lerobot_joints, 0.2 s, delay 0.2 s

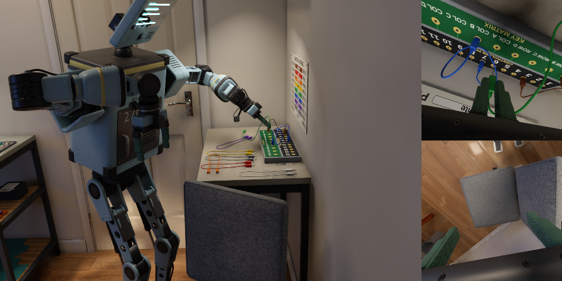R joints 132 57 -112 122 -75 85 -119, 377 -264 247, 0 0 -100, 1 100 0, 110. L joints -33 81 27 125 30 -60 85, 413 522 118, 63 33 -71, -57 81 -13, 11. Torso joints 499. Base. Camera 1125 -1091 637, -51 80 -32, 85 52 -6
{"right_j1.pos": 132.2, "right_j2.pos": 57.5, "right_j3.pos": -111.9, "right_j4.pos": 121.9, "right_j5.pos": -74.6, "right_j6.pos": 85.1, "right_j7.pos": -118.8, "right_grip.pos": 100, "left_j1.pos": -32.7, "left_j2.pos": 80.7, "left_j3.pos": 26.5, "left_j4.pos": 124.7, "left_j5.pos": 29.6, "left_j6.pos": -59.9, "left_j7.pos": 85.3, "left_grip.pos": 10, "t1.pos": 499.0, "forward.pos": 0.0, "left.pos": 0.0, "turn_left.pos": 0.0}

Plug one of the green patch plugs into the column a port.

{"right_j1.pos": 132.4, "right_j2.pos": 57.6, "right_j3.pos": -111.8, "right_j4.pos": 122.1, "right_j5.pos": -74.5, "right_j6.pos": 85.2, "right_j7.pos": -118.7, "right_grip.pos": 100, "left_j1.pos": -39.5, "left_j2.pos": 94.6, "left_j3.pos": 19.7, "left_j4.pos": 120.0, "left_j5.pos": 21.8, "left_j6.pos": -53.2, "left_j7.pos": 95.8, "left_grip.pos": 0, "t1.pos": 498.2, "forward.pos": 0.0, "left.pos": 0.0, "turn_left.pos": 0.0}
